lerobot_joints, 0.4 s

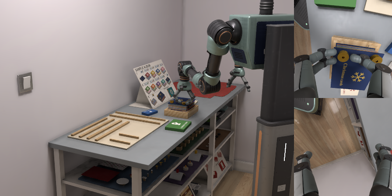R joints 45 2 50 -1 -94 -20, 638 -267 119, 0 -4 -100, 95 32 -1, 126, tips 0 -86 139, 12 85 140, -12 85 140. L joints 21 -6 82 -6 -103 -131, 531 194 86, 0 0 -100, 67 74 0, 29, tips 0 25 130, 12 -22 131, -12 -22 131. Torso joints 816. Base. Camera -1508 1193 741, 90 -34 -26, -35 -94 0
{"right_j1.pos": 44.9, "right_j2.pos": 2.1, "right_j3.pos": 49.7, "right_j4.pos": -0.7, "right_j5.pos": -94.2, "right_j6.pos": -20.0, "right_grip.pos": 100, "right_thumb_x.pos": 0.0, "right_thumb_y.pos": -85.7, "right_thumb_z.pos": 138.6, "right_index_x.pos": 11.5, "right_index_y.pos": 84.6, "right_index_z.pos": 140.1, "right_middle_x.pos": -11.5, "right_middle_y.pos": 84.6, "right_middle_z.pos": 140.3, "left_j1.pos": 21.0, "left_j2.pos": -6.3, "left_j3.pos": 82.2, "left_j4.pos": -6.2, "left_j5.pos": -102.8, "left_j6.pos": -131.4, "left_grip.pos": 23, "left_thumb_x.pos": 0.0, "left_thumb_y.pos": 24.6, "left_thumb_z.pos": 129.5, "left_index_x.pos": 11.5, "left_index_y.pos": -21.8, "left_index_z.pos": 131.1, "left_middle_x.pos": -11.5, "left_middle_y.pos": -21.9, "left_middle_z.pos": 130.7, "t1.pos": 815.6, "forward.pos": 0.0, "left.pos": 0.0, "turn_left.pos": 0.0}

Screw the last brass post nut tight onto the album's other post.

{"right_j1.pos": 44.9, "right_j2.pos": 2.1, "right_j3.pos": 49.7, "right_j4.pos": -0.7, "right_j5.pos": -94.2, "right_j6.pos": -20.1, "right_grip.pos": 100, "right_thumb_x.pos": 0.0, "right_thumb_y.pos": -86.2, "right_thumb_z.pos": 138.5, "right_index_x.pos": 11.5, "right_index_y.pos": 84.9, "right_index_z.pos": 140.4, "right_middle_x.pos": -11.5, "right_middle_y.pos": 84.9, "right_middle_z.pos": 140.5, "left_j1.pos": 21.2, "left_j2.pos": -6.2, "left_j3.pos": 82.0, "left_j4.pos": -5.8, "left_j5.pos": -102.9, "left_j6.pos": -79.2, "left_grip.pos": 24, "left_thumb_x.pos": 0.0, "left_thumb_y.pos": 24.2, "left_thumb_z.pos": 129.5, "left_index_x.pos": 11.5, "left_index_y.pos": -23.5, "left_index_z.pos": 131.1, "left_middle_x.pos": -11.5, "left_middle_y.pos": -23.4, "left_middle_z.pos": 130.6, "t1.pos": 815.6, "forward.pos": 0.0, "left.pos": -0.2, "turn_left.pos": 0.0}
